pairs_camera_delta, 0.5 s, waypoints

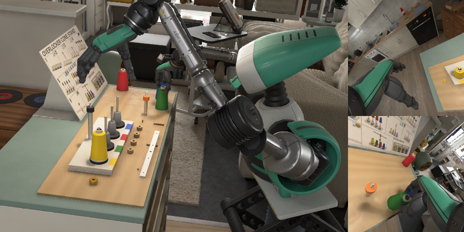R -46 -110 1794, -8 90 43, -61 -38 70, 20, tips 15 21 124, 15 69 125, 6 44 71, -10 40 63, -21 39 56. L -160 -96 1057, -8 90 43, 99 1 17, 96, tips 15 12 123, 21 -106 124, 4 -106 125, -13 -107 122, -28 -104 102. Base. Camera 1627, 8 -90 -43

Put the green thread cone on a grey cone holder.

R: position x=+2 y=-76 z=-43 rotation rx=+0.7 ry=-7.5 rz=-3.4 grip=-15 thumb thumb_x=+2 thumb_y=+22 thumb_z=-6 index index_x=+3 index_y=-21 index_z=-7 middle middle_x=+0 middle_y=+0 middle_z=-5 ring ring_x=+0 ring_y=+0 ring_z=-5 little little_x=+0 little_y=+1 little_z=-3 | L: position x=+0 y=+0 z=+0 | base forward=+0 left=+0 turn_left=+0.0
